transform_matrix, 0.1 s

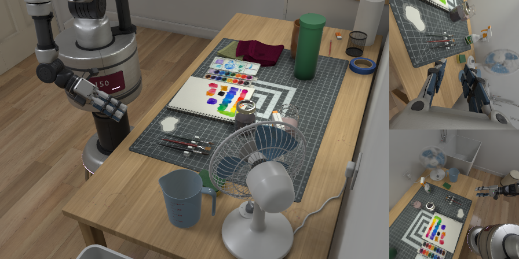R 473 -6 192, 49 69 -53, 69 7 72, 46. Camera 1621 -114 1032, -73 24 -64, 34 94 -4
matrix: -0.541 0.686 0.486 0.473 0.717 0.075 0.693 -0.006 0.439 0.723 -0.533 0.192; gripper: 0.046

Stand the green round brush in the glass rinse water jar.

matrix: -0.703 0.572 0.422 0.470 0.676 0.353 0.647 0.025 0.221 0.740 -0.635 0.172; gripper: 0.016
